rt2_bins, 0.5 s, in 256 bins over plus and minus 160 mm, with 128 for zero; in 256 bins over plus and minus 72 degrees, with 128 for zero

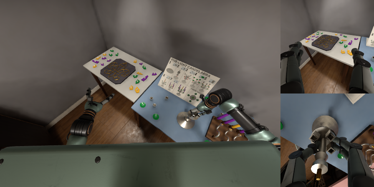R 353 -409 927, 0 -1 -100, 4 -100 1, 28, tips 0 -24 144, 12 20 147, -12 22 146. L 452 242 1062, 96 -8 -25, -12 -98 -17, 126, tips 0 75 145, 12 -74 147, -12 -74 147. Base. Camera 121 -3 1567, 54 -1 -84, -2 -100 0

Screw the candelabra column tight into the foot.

0 125 129 128 128 127 84 228 128 128 128 128 128 128 128 128 128 128 128 128 128 128 128 0 128 128 128 128 128 128 128 128 128 128 128 128
